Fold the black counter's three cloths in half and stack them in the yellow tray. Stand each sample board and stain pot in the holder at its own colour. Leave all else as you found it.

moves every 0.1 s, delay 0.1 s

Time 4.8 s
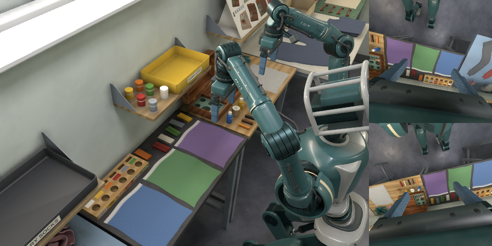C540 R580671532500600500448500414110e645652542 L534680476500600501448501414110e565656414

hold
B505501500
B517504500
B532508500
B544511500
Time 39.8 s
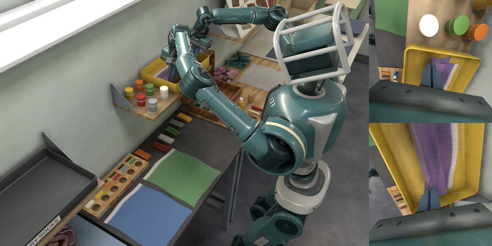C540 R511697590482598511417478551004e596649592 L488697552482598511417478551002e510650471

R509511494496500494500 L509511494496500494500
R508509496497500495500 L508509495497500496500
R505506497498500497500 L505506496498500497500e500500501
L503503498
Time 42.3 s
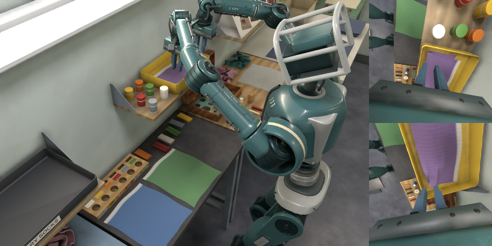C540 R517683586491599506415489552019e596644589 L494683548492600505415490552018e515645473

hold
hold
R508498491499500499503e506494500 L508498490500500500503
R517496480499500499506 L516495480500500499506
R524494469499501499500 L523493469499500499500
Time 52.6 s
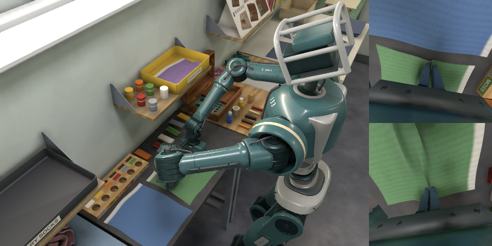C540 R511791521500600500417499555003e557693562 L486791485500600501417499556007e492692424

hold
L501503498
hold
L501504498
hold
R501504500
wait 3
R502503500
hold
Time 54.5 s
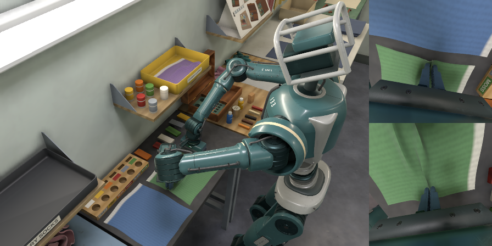C540 R511791521500600500417499555003e557693562 L486791485499600501417499556007e492692424

hold
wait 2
R501504501
hold
hold
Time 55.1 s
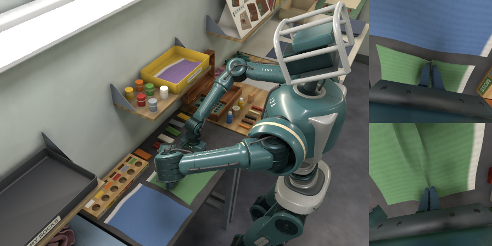C540 R511791521500600500417499555003e557693562 L486791485500600501417499556007e492692424

hold
R501497500 L501497498499499499500
R501489500 L501489498
R500479501 L500480499499500500495
R501474500 L501474500
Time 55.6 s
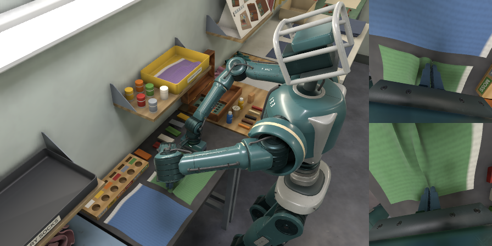C540 R512789521500600500417500555003e558691562 L486789485500600500417500555004e492691423

R501472500 L500472501500499500500
R500472500 L500473500
R500472500 L501473499
R501472499499499500500 L502473499
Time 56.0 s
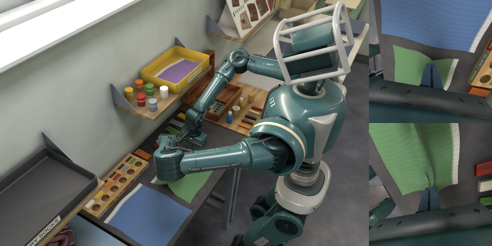C540 R512777521500600500417500555003e559683565 L486778485500600500416500555002e492686419

R502473499 L503473499499499499500
R503473500500499499500 L504473499e502483494
R504473500e504481503 L505473499500499500500e503483494
R505473499500499500500 L506473499500499500500
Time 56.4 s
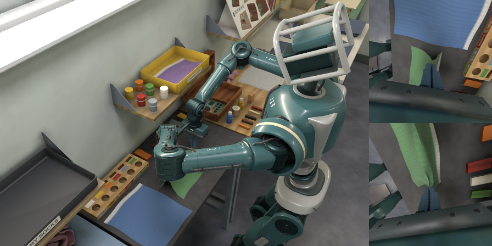C540 R513765521500600500416500554003e561676568 L487766484501600499416501554002e493680416

R506473498 L507472499500498500500
R507475499500499500500 L508475498
R505479499500499500500 L507479498
R504486499 L505486498
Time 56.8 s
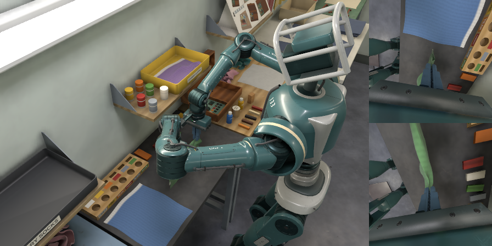C540 R515753521500600500415500553003e563667570 L490754484500600500415501552002e494674413

R502493499 L502493500
L500498500
hold
hold
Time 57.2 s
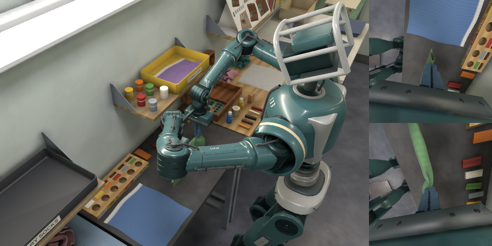C540 R516749520500600500415500553003e564665571 L492750483501600499415501552002e494673412

hold
hold
hold
hold
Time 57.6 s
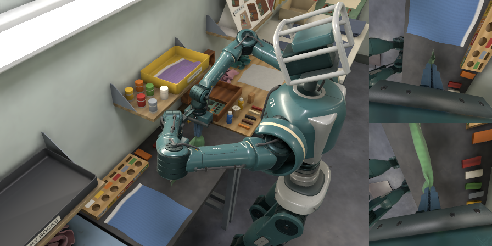C540 R516749521500600500415500553003e564665571 L492750483501600499415501552002e494673411

R503492501 L504492502
R506483503 L508483503500499501500
R510475506501499501500 L511475505e502486500
R512470506 L514470506501500501500e503483501
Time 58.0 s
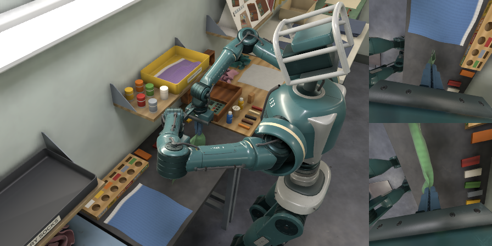C540 R517746521500600500415500553003e566663572 L493746484500600500414500552002e495672411

R512467507501500501500 L514467507501500501500
R512468508501500501500 L513467508501500502500
R511468509501500501500 L513468509
R511468510501500501500 L512468510501500501500
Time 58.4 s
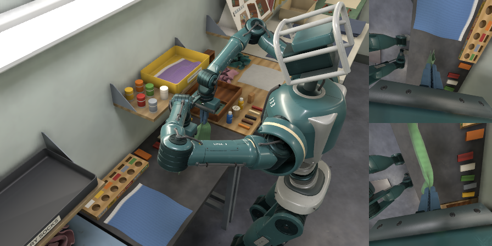C540 R523732524498600502414497552003e573654576 L499732487498600501414498552002e496665412

R510467511 L511468511501500501500
R509468512501500501500e520483507 L510468512501500502500e504481510
R508468513501500502500e521483506 L508468513501500503500e505480511
R508468514502500503500 L507468514502500503500e505482511
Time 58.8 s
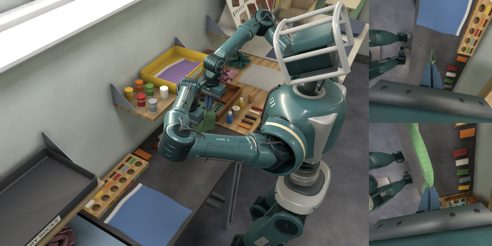C540 R527718529496600503415495552003e581647580 L504718492495600502415495552002e497658416

R507467515502500504500 L507468516503500503500
R507467516503500504500 L507468516503500504500
R507468517503500503500 L507468517502500504500
R507468517502500503500 L507468517502500504500
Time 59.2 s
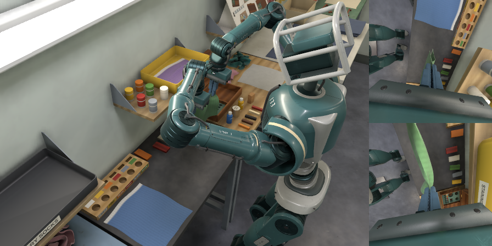C540 R530704536490599506415489551003e591641583 L507704498490599506415489551002e499650421

R507468517502500504500 L507468517502500504500e509481514
R507469517503500504500 L506469518503500504500e510481514
R507469518503500503500 L506469518503500503500
R506469518503500503500 L506469518503500504500
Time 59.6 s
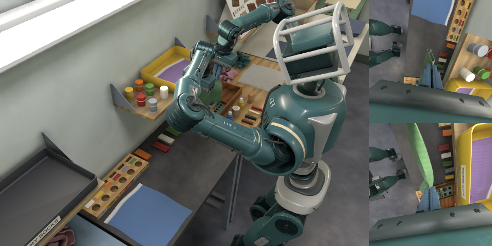C540 R533690543485598509416482551003e600637586 L510690506484598509416482551002e503642428

R505469518503500504500 L506469518502500504500
R505469519503500505500e519493501 L505469519503500505500
R504467521503500506500 L503467521504500506500
R503465522504501507500 L502466523505500507500e517482517
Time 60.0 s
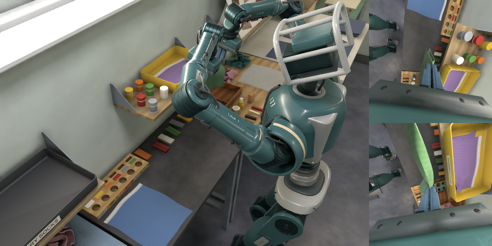C540 R535676552479597513417475550003e608635587 L513676514479597513417475550002e507636435

R500465524505500507500 L500465524505500508500
R498466526505500507500 L498466525505500508500
R495470526505500508500 L495470526505500508500
R492475525505500508500 L492476525504500507500
